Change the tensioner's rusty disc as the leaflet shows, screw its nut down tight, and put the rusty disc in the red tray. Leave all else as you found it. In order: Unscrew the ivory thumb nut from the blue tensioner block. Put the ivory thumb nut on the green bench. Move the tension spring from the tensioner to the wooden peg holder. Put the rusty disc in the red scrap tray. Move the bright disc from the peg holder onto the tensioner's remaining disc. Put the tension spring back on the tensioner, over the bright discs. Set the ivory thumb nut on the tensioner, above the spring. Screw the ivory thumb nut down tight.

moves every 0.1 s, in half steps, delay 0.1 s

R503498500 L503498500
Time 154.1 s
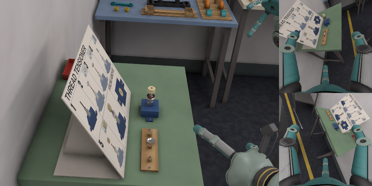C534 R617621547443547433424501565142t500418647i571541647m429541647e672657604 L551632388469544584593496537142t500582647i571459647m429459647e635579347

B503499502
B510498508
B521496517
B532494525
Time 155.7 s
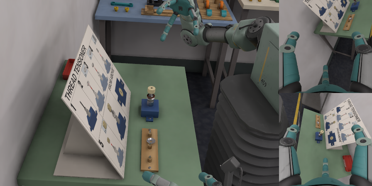C534 R535621531468547418407501537142t500418647i571541647m429541647e571657603 L524632358443545569576496565142t500582647i571459647m429459647e618579347

hold
hold
hold
hold
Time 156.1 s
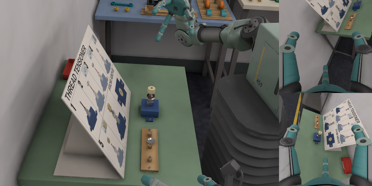C534 R532620529469547417406501535142t500418647i571541647m429541647e564657601 L525632357442544568575496566142t500582647i571459647m429459647e617579347

hold
hold
hold
hold
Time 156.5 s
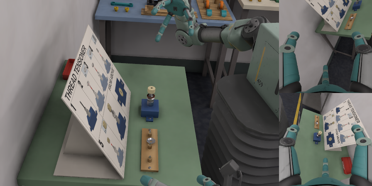C534 R532621529469547417406501535142t500418647i571541647m429541647e564657601 L524632357442545568575496566142t500582647i571459647m429459647e616579347

hold
hold
hold
hold
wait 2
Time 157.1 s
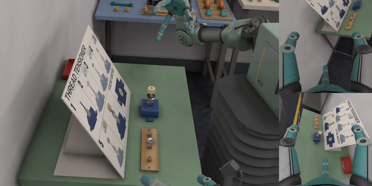C534 R532621529469547417406501535142t500418647i571541647m429541647e564657601 L524632357442544568575496566142t500582647i571459647m429459647e617579347

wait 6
R502498496500504497500t500502500i498499500m502499500
R499498491503508493500t500511500i491495500m509495500
R497500482505516489500t500512500i490494500m510494500
R494500475506522484500t500510499i491495499m509495499
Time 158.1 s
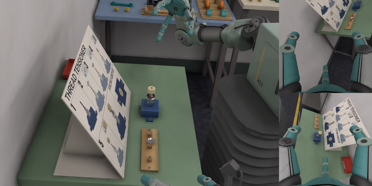C534 R532621528468548418407502538133t500425647i565537647m435537647e564657601 L524632357442544568575496566142t500582647i571459647m429459647e617579347

R494502467506528481500t500507499i491495499m509495499
R491502464508530477500t500505500i490494500m510494500
R490504463508532477500t500505500i489494500m511494500
R489504461510534476500t500506500i489494500m511494500
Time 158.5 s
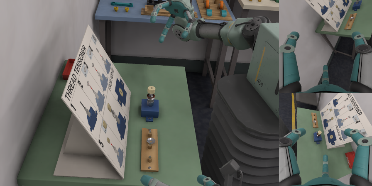C534 R530622523462555426415511551108t500435646i553530647m447530647e560651601 L524632357442544568575496566142t500582647i571459647m429459647e617579347

R491506460510534476500t500508500i490494500m510494500
R491506460510534476500t500508500i490494499m510494499
R491506460508534474500t500509500i490494495m510494495
R489508461508534474500t500509500i490494491m510494491e442450453
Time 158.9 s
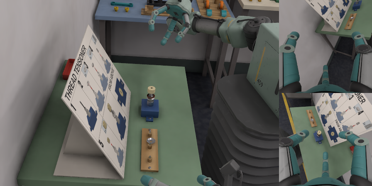C534 R528623517457565437428518567082t500444646i540523646m460523646e552641598 L524632357442544568575496566142t500582647i571459647m429459647e617579347

R490508463507534475500t500509500i488493488m512493488
R490510463508532477500t500512495i490494491m510494491
R490510463510534476500t500512492i497498495m503498495
R490510463510532476500t500511489i498499498m502499498
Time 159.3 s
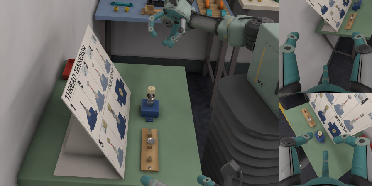C534 R526625511456574449446524581052t500458644i526515634m474515634e544632590 L524632357442544568575496566142t500582647i571459647m429459647e617579347

R490510465510534476500t500512490i497499499m503499499
R490512465510534476500t500509496e467450455 Le494502499
R491514467510534476500t500505501i490494495m510494495e474448460
R492516469508534474500t500495502i499499500m501499500e479450464
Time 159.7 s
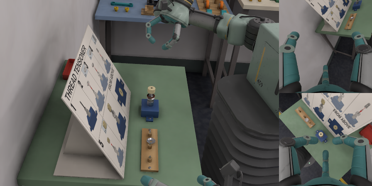C534 R524628505459583462466525591039t500472634i523514632m477514632e537624581 L524632356442544568575496566142t500582647i571459647m429459647e617579347

R491518470507532475500t500498498e481458464
R490518473507534475500t500501497e482462461
R490520473510532476500i502501501e482462458
R492522476510534476500t500502499e485464462
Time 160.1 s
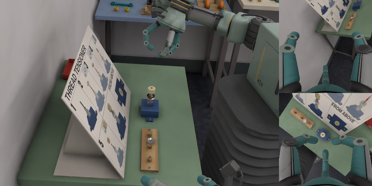C534 R522631500465590473487524596038t500471633i523513632m477513632e534616575 L524632356442544568575496566142t500582647i571459647m429459647e617579347

R492522476510534476500t500504499i498499499m502499499
R494524477508534477500t500501500i501500500m499500500
R494526482507534475500e486488463
R493528483507532475500
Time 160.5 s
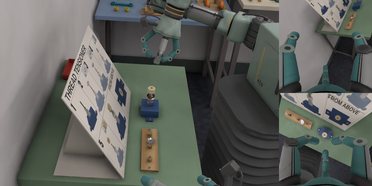C534 R521636496474595484509518598036t500473632i523513632m478513632e531610568 L524632356442544568575496566142t500582647i571459647m429459647e617579347

R495528486508532474500
R495530486510532476500
R497532490510532476500e489500471
R497532492508532477500
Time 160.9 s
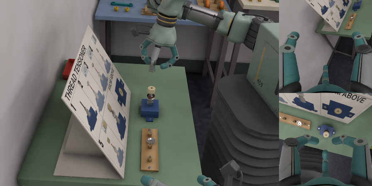C534 R520641493486599493529511595038t500473632i524513632m477513632e529610563 L524632356442544568575496566142t500582647i571459647m429459647e617579347

R498528497506528481500
R499524498506522484500
R501518502503516488500
R501514502503512490500
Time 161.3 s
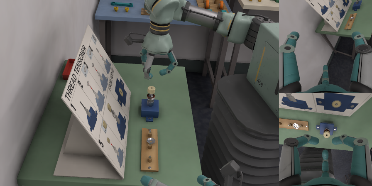C534 R520646492497600499544503590038t500473632i524513632m477513632e527611559 L524632356442544568575496566142t500582647i571459647m429459647e617579347

hold
hold
R501500502500502500500
hold
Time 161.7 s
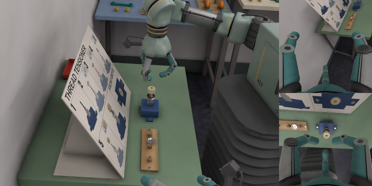C534 R520647492500600500548500588038t500473632i524513632m477513632e527612558 L524632356442544568575496566142t500582647i571459647m429459647e617579347

hold
R502498503500500500500
hold
hold
R504494505
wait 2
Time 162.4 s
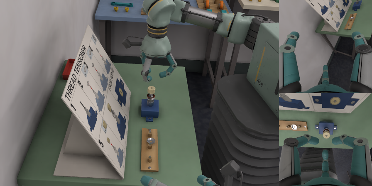C534 R520647493500600500548500588038t500473632i524513632m477513632e527612558 L524632356442544568575496566142t500582647i571459647m429459647e617579347

hold
R504498502
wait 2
R501512504t500501500i499500500m501500500
R500528507
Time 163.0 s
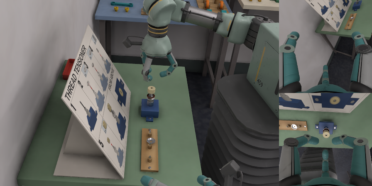C534 R520647493500600500548500588038t500473632i524513632m477513632e527612559 L524632356442544568575496566142t500582647i571459647m429459647e617579347

R500546507
R500556507
R501558504
R502554503
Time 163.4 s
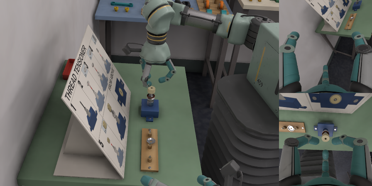C534 R520655493500600500548500588036t500474632i523513632m477513632e527616560 L524632356442544568575496566142t500582647i571459647m429459647e617579347

R502544503
R502534503500504500500
R501520502500530500500
R501510502500562500500
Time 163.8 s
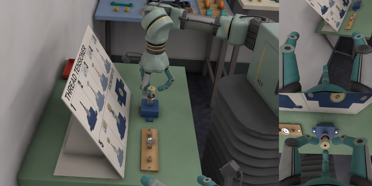C534 R520662494500600500549500587036t500474632i523513632m477513632e527622561 L524632356442544568575496566142t500582647i571459647m429459647e617579347

R503502500500594500500e498508497
R503498500500614500500
R502496503500624500500e499496498
R501496502500628500500e499496498
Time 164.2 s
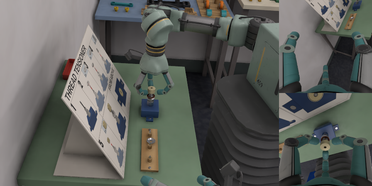C534 R520663493500600500585500552036t500474632i523513632m477513632e527624560 L524632356442544568575496566142t500582647i571459647m429459647e617579347

R502498503500630500500
R501498502500630500500e499500498
R502498503500630500500e499500498
R501498502500628500500e500500500
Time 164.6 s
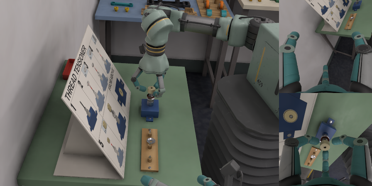C534 R520663493500600500598500482036t500474632i523513632m477513632e527625560 L524632356442544568575496566142t500582647i571459647m429459647e617579347

R502498503500628500500e499498498
R501498502500628500500e499500498
R501498502500630500500e499498498
R501496502500626500500e499498498
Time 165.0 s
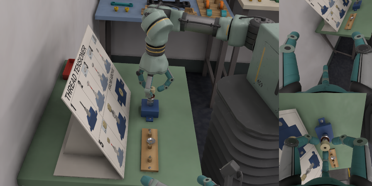C534 R520663493500600500562500421036t500474632i523513632m477513632e527624560 L524632356442544568575496566142t500582647i571459647m429459647e617579347

R503496500500606500500
R504498502500578500500
R502500503500546500500
hold
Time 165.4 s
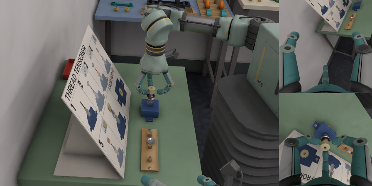C534 R520663493500600500509500400036t500474632i523513632m477513632e527624560 L524632356442544568575496566142t500582647i571459647m429459647e617579347

hold
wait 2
R501496502t500501500i499499500m501499500
R500496500498500501500t500505498i493496497m507496497
Rt500507500i494497500m506497500
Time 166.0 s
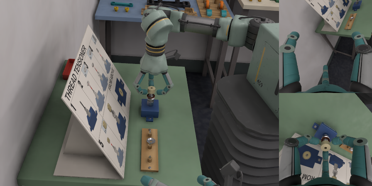C534 R520663494500600500503500400036t500474632i523513632m478513632e527625560 L524632356442544568575496566142t500582647i571459647m429459647e617579347

Rt500511501i491495501m509495501
Rt500509501i493496502m507496502
Rt500502497i494496496m506496496
Rt500507491i486492487m514492487
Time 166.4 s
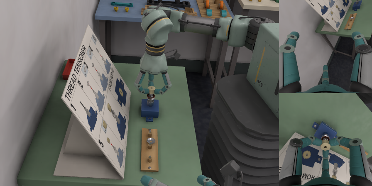C534 R520663493500600499503499400020t500482634i516509634m484509633e527625560 L524632356442544568575496566142t500582647i571459647m429459647e617579347

R501502502500494500500t500513488i480489480m519488480
R502498503500466500500t500513491i482490484m518490484
R502496503500430500500
R501496504500394500500
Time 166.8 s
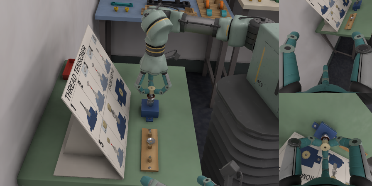C534 R520663493500600500508500400019t500481631i515509631m485508631e527625560 L524632356442544568575496566142t500582647i571459647m429459647e617579347

R500496503500372500500t500512492
R500496503500360500500i483489485
R500496503498354501500
R500496503498352501500
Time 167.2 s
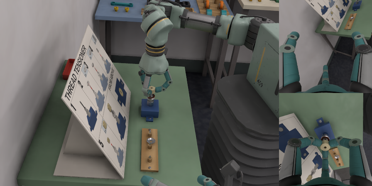C534 R520663493500600500566500425019t500482631i514509631m484508631e527620562 L524632356442544568575496566142t500582647i571459647m429459647e617579347

R500496503498352501500
R501496502501352502500
R501496502501352502500
R501496502500352500500t500510493i485489487m517492486
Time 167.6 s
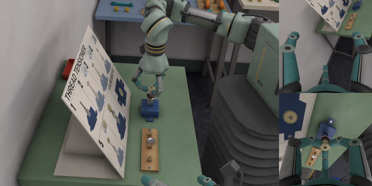C534 R520663493500600500600500499019t500482631i514509631m484508631e528613563 L524632357442544568575496566142t500582647i571459647m429459647e617579347

R500496500498352501500i486490488m517493488e503476498
R500496500498354501500t500509494m516493488
R500496500498354501500i487490488
R501496502498352501500i487490489
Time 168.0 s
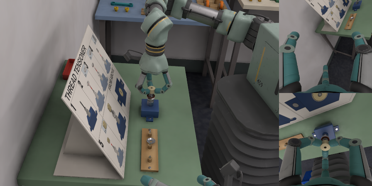C534 R520663493500600500569500573019t500482631i515509631m485508631e529608563 L524632357442544568575496566142t500582647i571459647m429459647e617579347

R500496500500352500500m515494489
R500496500500352500500
R503496500501352502500t500508495
R503496500498352501500
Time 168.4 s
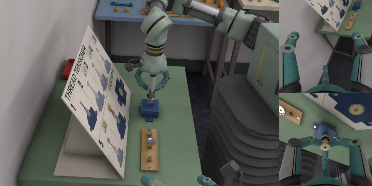C534 R520663493501600500493500600019t500482631i515509631m484508631e530604563 L524632357442544568575496566142t500582647i571459647m429459647e617579347

R503496500498352501500
R503496500498352501500
R503496500498352501500
R503496500500352500500
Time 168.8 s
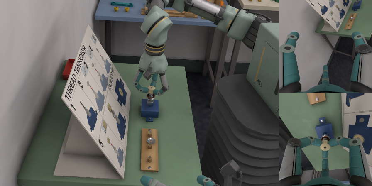C534 R520663493500600500421500562019t500481631i515509631m485508631e531600563 L524632357442544568575496566142t500582647i571459647m429459647e617579347

R503496500500356500500t500506496i490493492m512495492
R503496500500380500500t500502499i496497498m504498498
R504496502500416500500t500499500i501500500m499500500
R504496502500482500500t500498500i502501500m498501500
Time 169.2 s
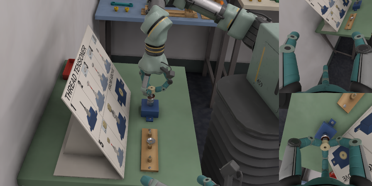C534 R520663493500600500401500487019t500481631i515509631m484508631e532596562 L524632356442544568575496566142t500582647i571459647m429459647e617579347

R502498503500544500500t500497500i503502500m498502500
R502498503500598500500t500497500m498502500
R502498503500628500500t500498500i502501500
R502498503500642500500i502501500
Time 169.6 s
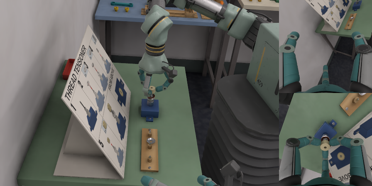C534 R520663493500600500400500493026t500478631i517510631m481510632e532597562 L524632356442544568575496566142t500582647i571459647m429459647e617579347

R501498502500646500500m499501500
R501498502500646500500t500499501i502501501
R501498502500646500500m499501501e492528499
R502498503500646500500
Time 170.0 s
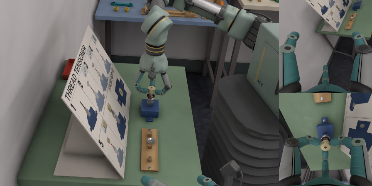C534 R520663493500600500426500567029t500477632i519511632m480511632e531599563 L524632356442544568575496566142t500582647i571459647m429459647e617579347

R502498503500646500500
R502498503500646500500
R501498502500646500500
R501498502500646500500
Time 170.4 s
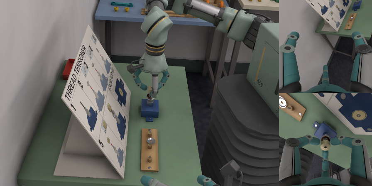C534 R520663493500600500499500600031t500476632i520512632m480511633e530604563 L524632356442544568575496566142t500582647i571459647m429459647e617579347

R501498502500646500500
R501498502500646500500
R502498503500646500500e492538496
R502498503500646500500
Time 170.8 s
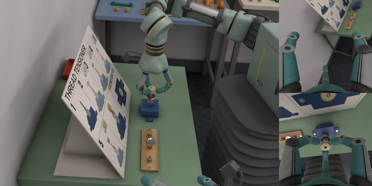C534 R520663493500600500572500569031t500476632i520512632m480511633e529608563 L524632356442544568575496566142t500582647i571459647m429459647e617579347

R504498502500646500500
R503498500500646500500
R503498500500646500500
R501498502500648500500
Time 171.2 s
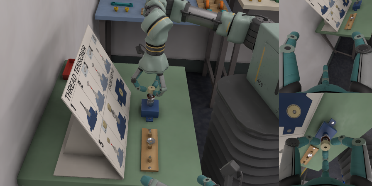C534 R520663493500600500600500494031t500476632i520512632m480511633e528614563 L524632356442544568575496566142t500582647i571459647m429459647e617579347

R502498503500648500500
R502498503500646500500
R502498503499646498500
R501498502499646498500
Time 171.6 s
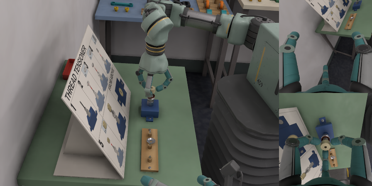C534 R520663493500600500563500422031t500476632i520512632m480511633e527619562 L524632356442544568575496566142t500582647i571459647m429459647e617579347

R501498502499642498500t500505500i497498500m504498500
R501498502500618500500i496498500e497518492
R501498502500588500500t500505500i496498500m505498500
R501498502500552500500t500503500i496498500m504498500
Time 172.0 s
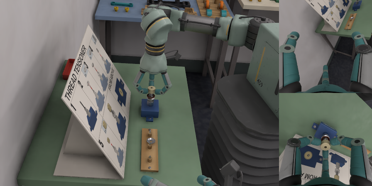C534 R520663493500600499489499401025t500480632i518511632m482510633e527625560 L524632356442544568575496566142t500582647i571459647m429459647e617579347

R503498500500526500500t500501499i496498498m504498498
Rt500507494i488493491m511493491
Rt500513490i482489484m518489484
R502498503t500513492i483490487m517490486
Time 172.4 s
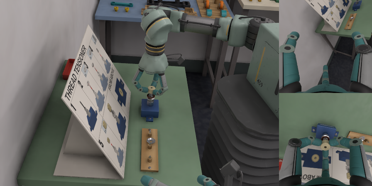C534 R520663493500600500466500406020t500481632i515509632m485509632e527625560 L524632356442544568575496566142t500582647i571459647m429459647e617579347

Rt500512493i485491489m516491488
R502496503500480500500t500511493i486491489m516492488
R502496503500448500500
R502496503500410500500t500510494i487491490m515492489
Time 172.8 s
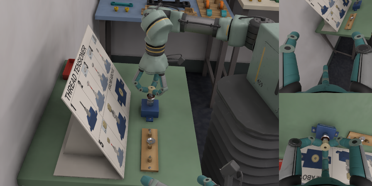C534 R520663493500600500468500405019t500482631i514509631m485508632e527625560 L524632356442544568575496566142t500582647i571459647m429459647e617579347

R501496502498382501500t500509494i488491490
R501496502498364501500i488491491m514493490
R501496502498358501500i489492491
R501496502500354500500
